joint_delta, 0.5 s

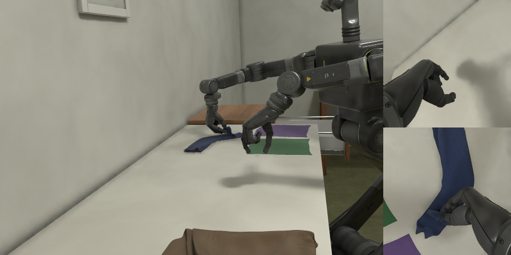R joints 80 61 -84 84 86 -89 20, 430 -385 820, -69 -3 -72, 72 4 -69, 0, tips 15 39 126, 23 51 126, 7 51 125, -10 43 56, -22 42 51. L joints 108 61 -111 105 77 -45 28, 534 266 903, 0 1 -100, -93 38 0, 22, tips 16 -21 124, 15 -73 125, 6 -43 74, -10 -40 66, -21 -39 59. Torso joints 243. Base. Camera 962 1309 1227, -21 -95 -21, -97 23 -7

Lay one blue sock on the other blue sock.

R498471496456503487485500t504537481i496482491m498484490r499500500l500500500 L500500500501500500500500t500500500i500500500m500500500r500499500l501500500 B500500500
